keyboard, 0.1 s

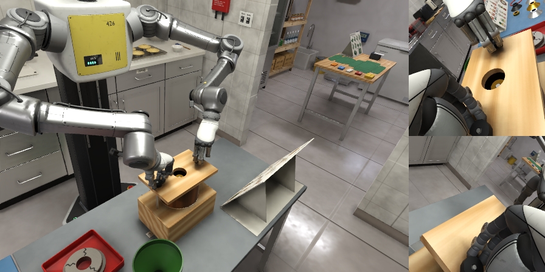R -94 612 622, 0 100 0, 42 0 91, 23, tips 15 30 134, 26 70 135, 6 70 135, -11 43 69. L 44 613 769, 0 100 0, 19 0 98, 23, tips 15 -31 134, 25 -71 135, 6 -70 135, -11 -43 68. Base. Camera 865, 6 56 83, 100 -10 0

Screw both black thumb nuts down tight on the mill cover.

R> e6 x15 thumb 0 4 -2 index 0 -1 -1 middle 0 -1 0 ring 0 0 -1 L> e6 x15 thumb 0 -3 -2 index 0 2 -1 middle 0 2 -1
